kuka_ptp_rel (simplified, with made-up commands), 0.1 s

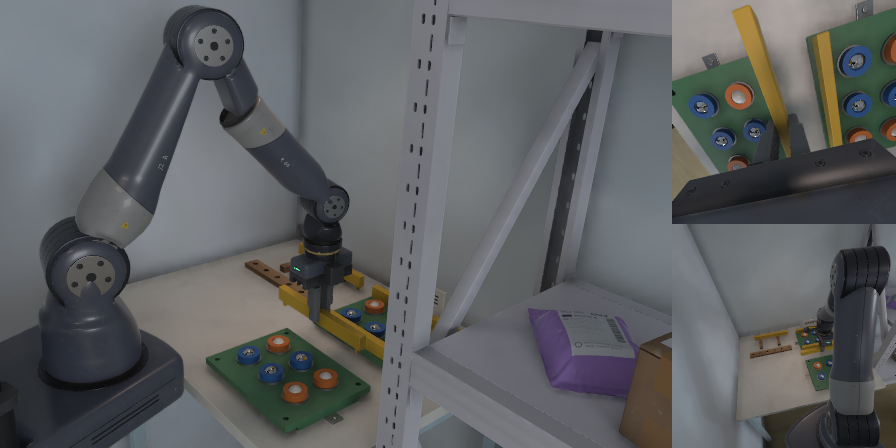R joints 30 36 101 1 43 -103, 406 -200 894, 1 0 -100, 95 -30 1, 15. Torso joints 515. Base. Camera -501 -753 1481, 81 47 -36, 52 -85 5

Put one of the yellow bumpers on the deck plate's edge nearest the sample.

PTP_REL {A1 1.64, A2 1.06, A3 1.24, A4 -0.08, A5 -2.73, A6 -1.19}
GRIP(0.0)
